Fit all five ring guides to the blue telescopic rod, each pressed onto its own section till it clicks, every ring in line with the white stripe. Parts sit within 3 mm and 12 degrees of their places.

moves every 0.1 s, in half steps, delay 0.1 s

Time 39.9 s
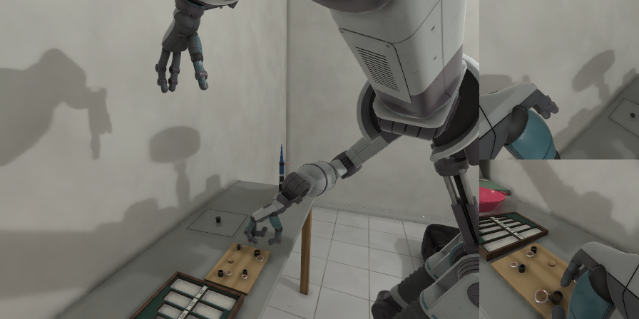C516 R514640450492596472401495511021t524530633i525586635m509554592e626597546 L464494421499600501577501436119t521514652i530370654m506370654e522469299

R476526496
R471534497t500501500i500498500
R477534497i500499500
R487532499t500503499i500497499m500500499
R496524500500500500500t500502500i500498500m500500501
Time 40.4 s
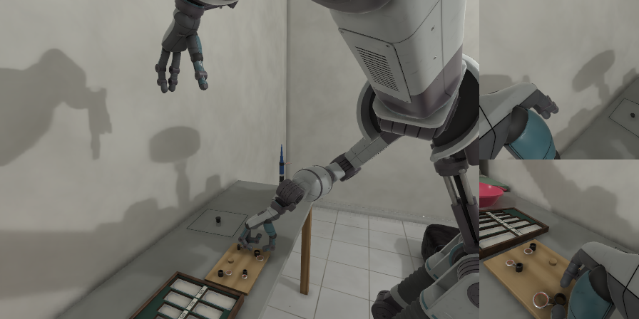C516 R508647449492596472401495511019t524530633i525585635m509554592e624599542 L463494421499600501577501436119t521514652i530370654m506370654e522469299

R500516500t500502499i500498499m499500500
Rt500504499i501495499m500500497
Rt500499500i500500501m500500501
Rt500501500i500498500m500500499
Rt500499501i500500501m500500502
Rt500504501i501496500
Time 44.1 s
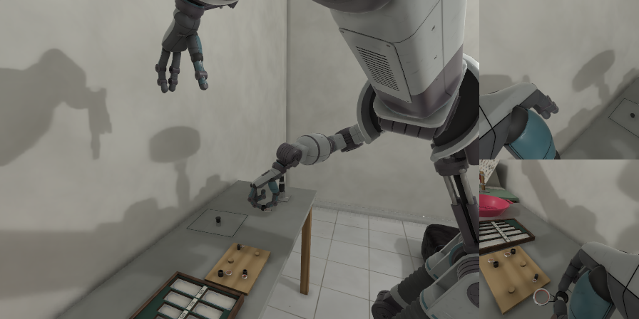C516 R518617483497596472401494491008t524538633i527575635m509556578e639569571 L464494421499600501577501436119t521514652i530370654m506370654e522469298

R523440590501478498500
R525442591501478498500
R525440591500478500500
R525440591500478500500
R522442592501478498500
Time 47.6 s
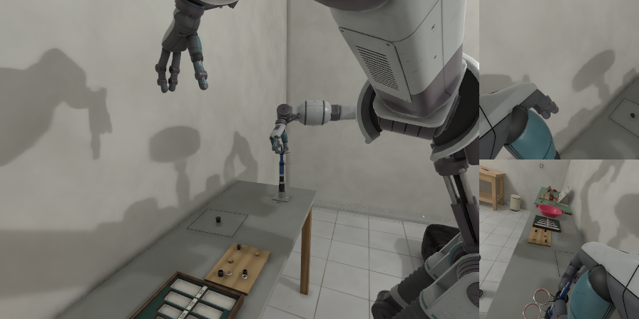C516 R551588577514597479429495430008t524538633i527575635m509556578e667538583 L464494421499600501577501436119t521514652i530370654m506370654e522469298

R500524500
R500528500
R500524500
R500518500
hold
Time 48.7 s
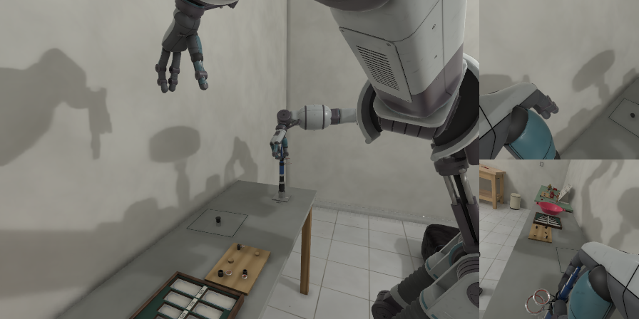C516 R551595577514597479429495430007t524538633i528575635m509556579e666541583 L464494421499600501577501436119t521514652i530370654m506370654e522469298

Ri504476485m501500500
Rt504526487i502475484m500500499
hold
hold
hold
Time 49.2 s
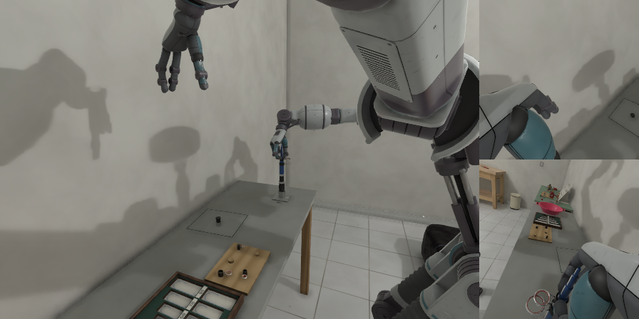C516 R551595577514597479429495430007t523538633i527575636m509556579e666541583 L464494421499600501577501436119t521514652i530370654m506370654e522469298

R500506500
R500510500
R500516500
R500526500
R500534500
R500542500
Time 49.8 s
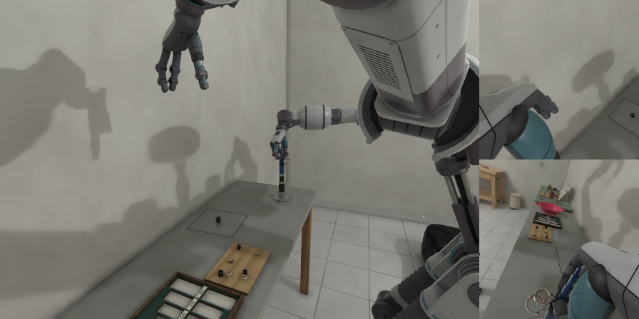C516 R551595577513597479429495430007t523538633i527575635m509556579e666541583 L464494420499600501577501436119t521514652i530370654m506370654e522469298

R500548500e498510499
R500550500
Rt504527488i505475486m500500499
R500536500
R500520500
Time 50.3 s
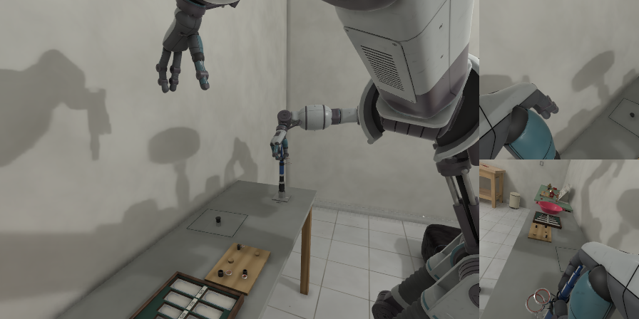C516 R551596577513597480429495430008t523537632i527575634m509556578e666541583 L464494420499600501577501436119t521514652i530370654m506370654e522469299

R499508502
R499498502
R499496502
hold
hold
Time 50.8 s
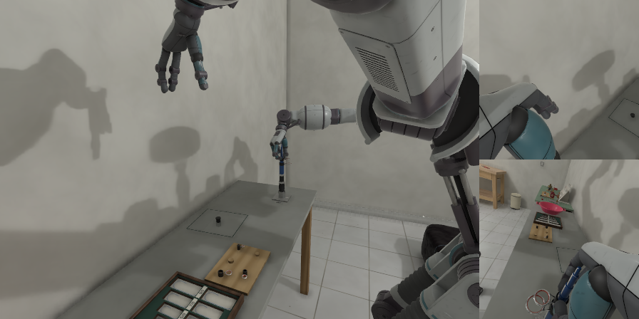C516 R551595577514597479429495429007t523538634i527574636m509556578e666541583 L464494421499600501577501436119t521514652i530370654m506370654e522469298

hold
Rt503521490i504480489
Rt501507497i501493497
Rt500499500i500501500
hold
Rt500498500
Ri500501500
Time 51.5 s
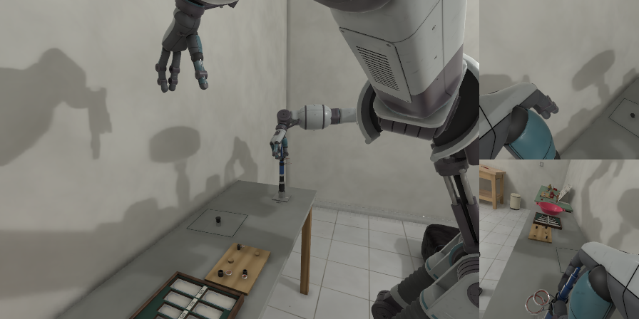C516 R551595577514597479429495430010t523536634i526576636m509556578e666541583 L464494421499600501577501436119t521514652i530370654m506370654e522469298

Rt500497500i500503500
Rt500494500i499509499m500499504
Rt501493501i499510499m500498508
Rt501496499i499507499m500498509
Rt501500500m500499509
Rt500502499m500501507
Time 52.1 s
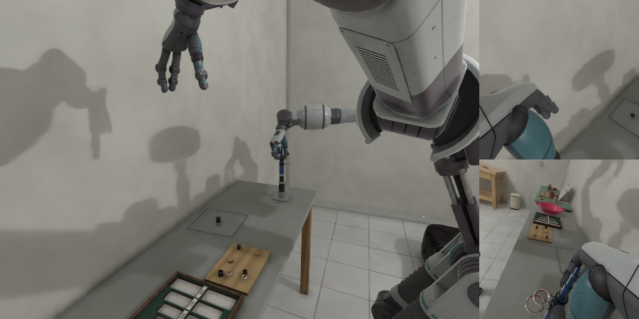C516 R551595577514597479429495430020t524529634i526585635m509554585e666541583 L464494421499600501577501436119t521514652i530370654m506370654e522469298

R500500500i500499500
R493494506
R483484515m500500501
R469472528
R456460538e446484506
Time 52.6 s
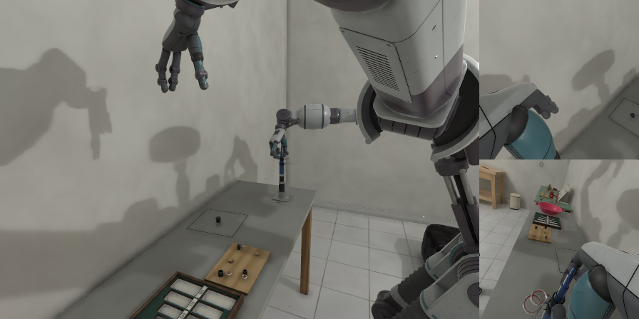C516 R549594579514597479429495430018t524531633i525585635m509555592e665541583 L464494421499600501577501436119t521514652i530370654m506370654e522469298

R443446528e438478504
R438442502e438478502
R450452453502498501500e461486501
R465468412502496501500e485494500
R476476390502496501500e494500500
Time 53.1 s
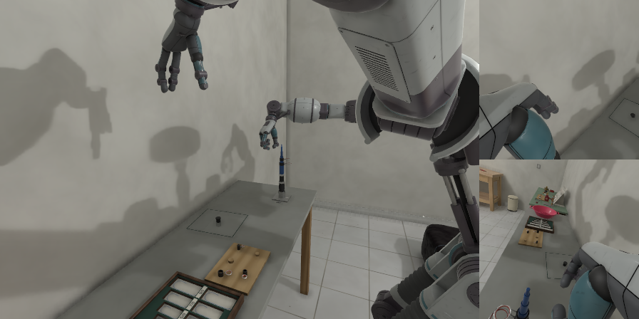C516 R536581581514597479430495429018t524531633i525585635m509554593e651537584 L463494421499600501577501436119t521514652i530370654m506370654e522469299

R477476389501496503500e494498500
R474478390499494502500e486498498
R474480390499494502500e475500498
R473484389499494502500e473504497
R473488387499494502500e467506495
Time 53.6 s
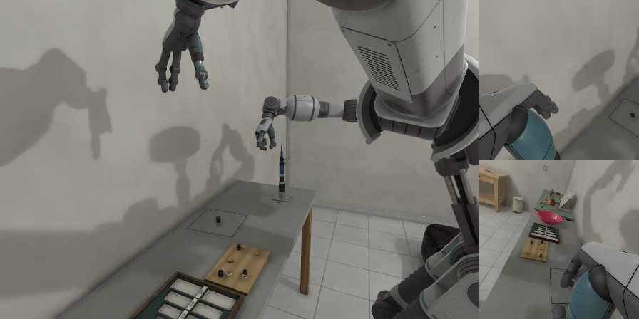C516 R530575552514597481433496426018t524531633i525585635m509554593e647536583 L464494421499600501577501436119t521514652i530370654m506370654e522469299

R473494387499494502500e462508493
R471500388500494504500e456508490
R470512390500494504500e453512489
R469520392501494503500e447516487
R469528392499494502500e442520482
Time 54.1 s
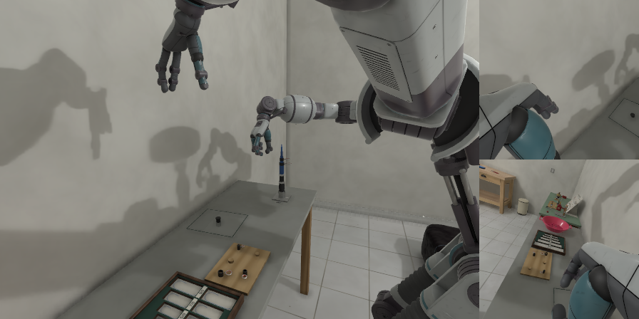C516 R522575520513598483438495422018t524531633i525585635m509554593e633538581 L464494421499600501577501436119t521514652i530370654m506370654e522469299

R468534394499492502500e441524480
R471542399501492503500e441526475
R470548401501494503500e440530473
R470556405500494504500e441532469
R469560407500492504500e440536466
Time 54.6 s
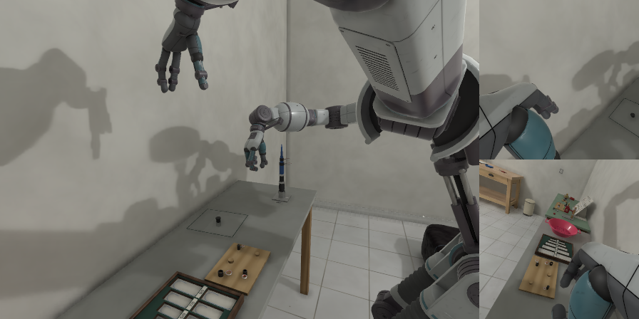C516 R514584496513598485442495418018t524531633i525585635m509554593e620543576 L464494421499600501577501436119t521514652i530370654m506370654e522469299

R469562409500492504500e442534463
R469564409501494503500e441536460
R470564410501494503500e440536456
R470564410501494503500e442538452
R470564410501494503500e444536448
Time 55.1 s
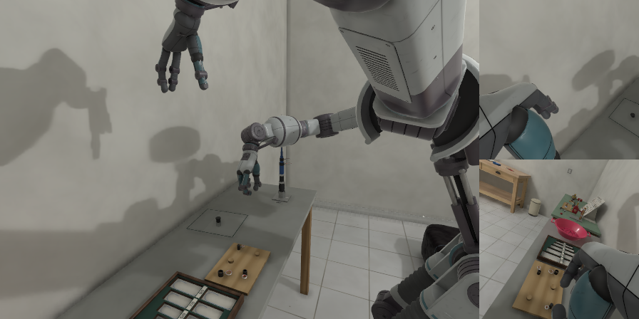C516 R506600472512598487448495415018t524531633i525585635m509554593e604552565 L464494421499600501577501436119t521514652i530370654m506370654e522469299

R469562409500494504500e442536446
R468566411500494504500e444538442
R464566416501494503500e444538436
R457568421501494503500e444536431
R449570425501496503500e446536428
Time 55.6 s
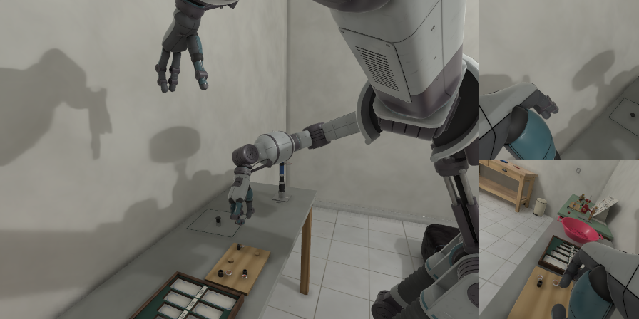C516 R498617449512599488453495412018t524531633i525585635m509554593e589562550 L464494421499600501577501436119t521514652i530370654m506370654e522469299

R446574432501496503500e448536422
R440570440e452532422
R446562454500498504500
R454552464501498503500
R467534480501498503500
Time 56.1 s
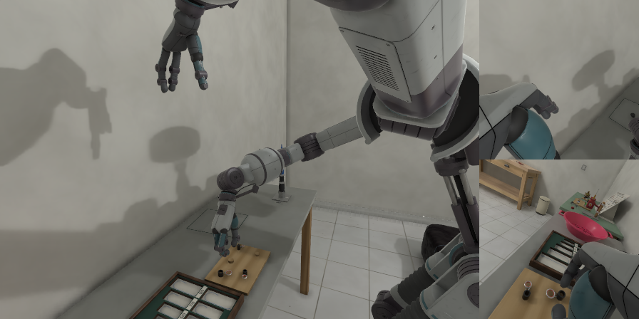C516 R482636432511599489457495410018t524531633i525585635m509554593e574572527 L463494421499600501577501436119t521514652i530370654m506370654e522469299

R480520490
R493510497
hold
hold
hold
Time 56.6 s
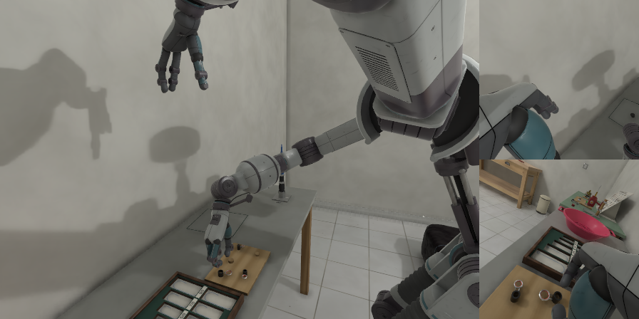C516 R479640429510599490457495410018t524531633i525585635m509554593e572573524 L464494421499600501577501436119t521514652i530370654m506370654e522469299

R496506494
R493514486
R490526478
R486532477t500501500i500498500
R488532482t501500500i500499500
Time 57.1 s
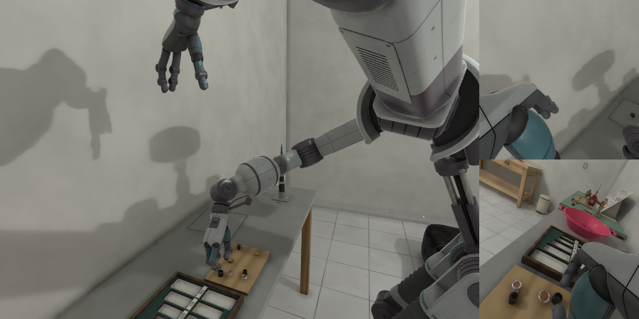C516 R477644426511599490457495410018t524531633i525585635m509554593e571575519 L464494421499600501577501436119t521514652i530370654m506370654e522469299

R493528491t500503499i500497499m500500499
R498522495t500501500i500499500m500500501
R500516500e499500497
Rt500503499i500497499m500500499
Rt500500501i500499500m499500500
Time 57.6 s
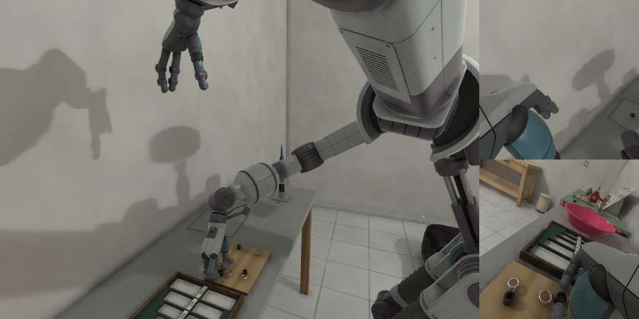C516 R476650424510599490457495410015t524533633i526583635m509554593e570576516 L464494421499600501577501436119t521514652i530370654m506370654e522469299

R501500498500502500500t500501500i500499500m500500499
Rt500503500i500497500m500500498
R500500500t500502500i500498500m500500501
Rt500504500i501496500m500500501
Ri501496501
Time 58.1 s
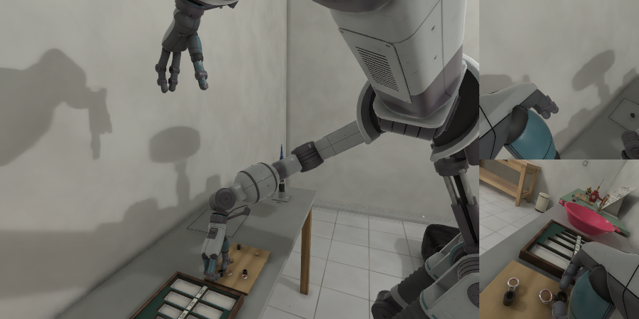C516 R476650424510599490456495410011t524536633i526579635m508554591e570577516 L464494421499600501577501436119t521514652i530370654m506370654e522469299

Rt500503500
Rt500502500i500496500
Rt500503500i500495500
Rt500500499i500498499
Rt500503498i500496498m500500498
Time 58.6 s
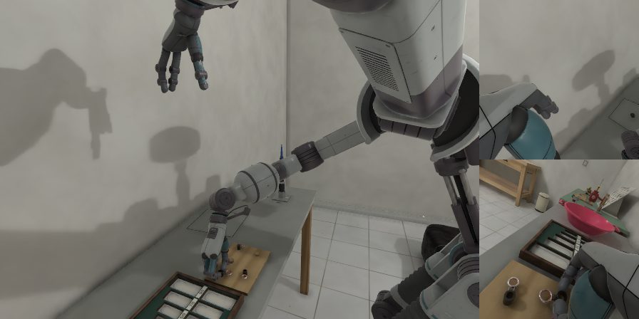C516 R476650424510599490456495410005t524539633i527575636m508554593e570577516 L464494421499600501577501436119t521514652i530370654m506370654e522469299

Rt501506497i501494496m500499496
R500496500t501507497i501493496
R500488500t501508497i501492497m500500496
R500476500m500500496
R500466500m500500496
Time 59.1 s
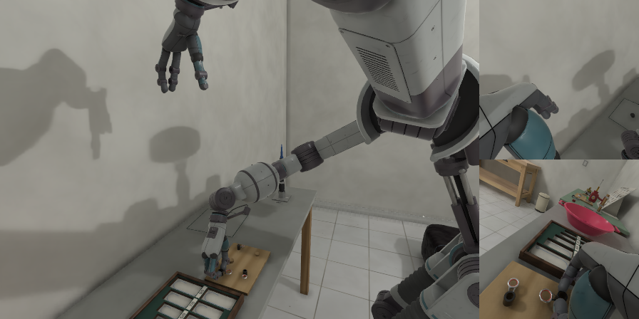C516 R476648424510599490456495410004t524540632i527573635m509554588e570576517 L464494421499600501577501436119t521514652i530370654m506370654e522469299

R500462500m500500496
R498462499m500500496
R497472501
Rm500500496
hold
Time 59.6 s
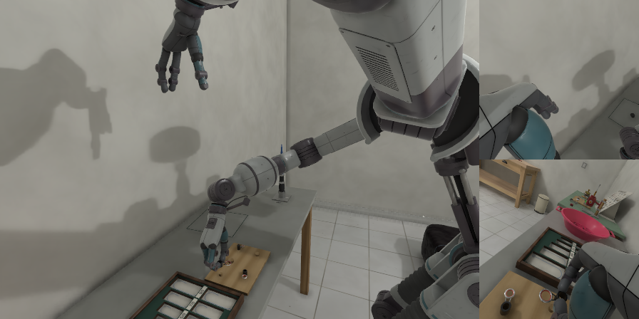C516 R475640425510599490456495410004t524539632i527573635m509554582e569572519 L464494421499600501577501436119t521514652i530370654m506370654e522469298

hold
Rm500502499
R502498501
R506492507
R510484517
R518472536e517484542
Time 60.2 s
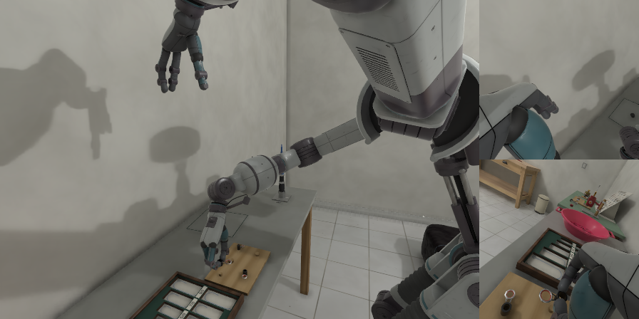C516 R476639425510599490456495410005t524539632i527573635m509556579e570572521 L463494421499600501577501436119t521514652i530370654m506370654e522469298

R527460550500502500500e525476560
R535446567500504500500e536472574
R541438573498504499500e545472579
R543434579498504499500e549468581
R543434579499506497500
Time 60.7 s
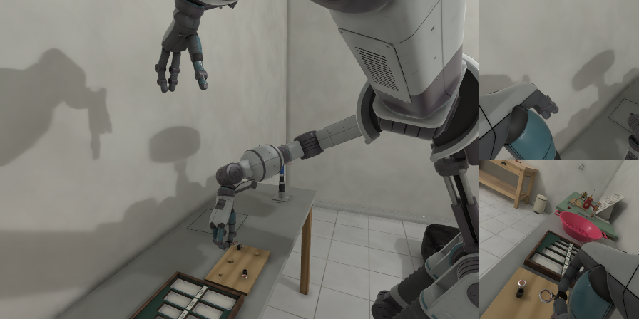C516 R483628438509599490454495411005t524539632i527573635m509556579e577567536 L463494421499600501577501436119t521514652i530370654m506370654e522469298

R542434580499506497500
R543432579499506497500
R543432579501506498500e555462566
R542434580501506498500e556458562
R542432580499506497500e560460560
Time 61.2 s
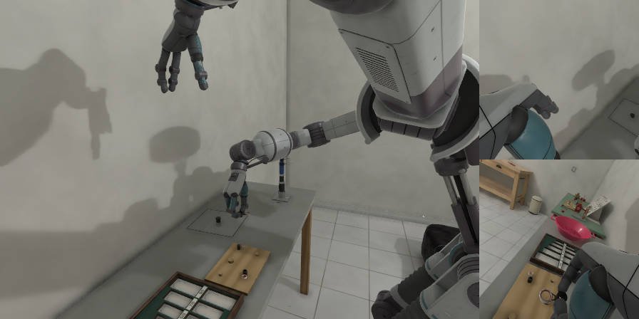C516 R495611458509599489450495414005t524539632i527573635m509556579e592558555 L464494421499600501577501436119t521514652i530370654m506370654e522469298

R543434579499506497500e564464555
R543434579499506497500e563464552
R542432580499508497500e566462549
R542434580499508497500e568462546
R540432580500508500500e567462541
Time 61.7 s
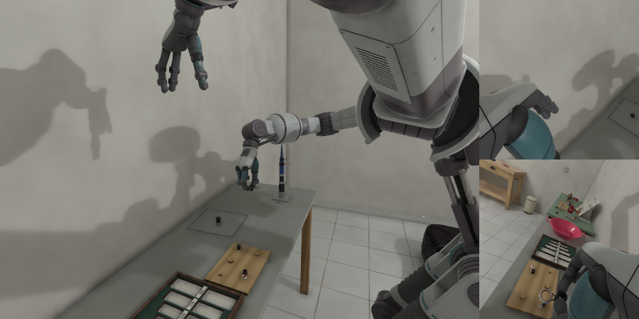C516 R506594479508599488444494417005t524539632i527573635m509556579e608548569 L464494421499600501577501436119t521514652i530370654m506370654e522469298

R542438580501506498500e569466537
R543440583501506498500e569466533
R541444589499508497500e571468532
R540452592498508499500e573472528
R540462597499506497500e572478524
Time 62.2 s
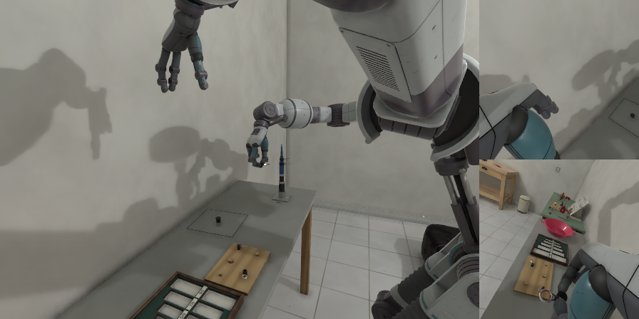C516 R517577500507599487439494421005t524539632i527573635m509556579e627539579 L464494421499600501577501436119t521514652i530370654m506370654e522469298

R539464599501506498500e570478518
R538476600501508498500e567484515
R535484603501508498500e564486512
R533492607501506498500e559488509
R532494606500506500500e556490506
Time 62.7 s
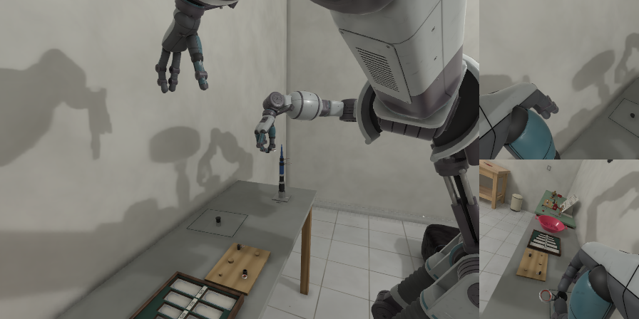C516 R527570526507599486433494426005t524539632i527573635m509556579e645535584 L464494421499600501577501436119t521514652i530370654m506370654e522469298

R532500606500506500500e552494504
R533498607501506498500e546492504
R537502604501506498500e542492502
R539502603501506498500e540492502
R539500603e537492500
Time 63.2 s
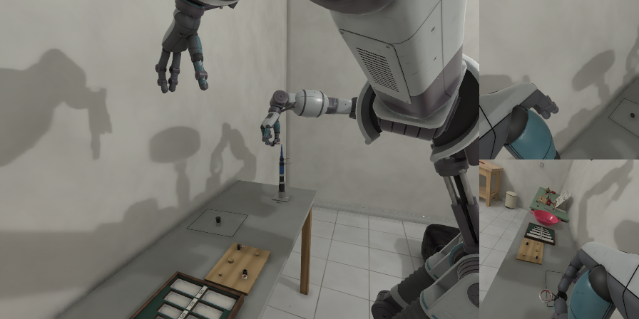C516 R537569556506599485429494430005t524539632i527573635m509556579e661532585 L464494421499600501577501436119t521514652i530370654m506370654e522469298

R541504599501504498500e532494500
R537502589e526494500
R530504573501504498500e520496500
R521502548
R511502526
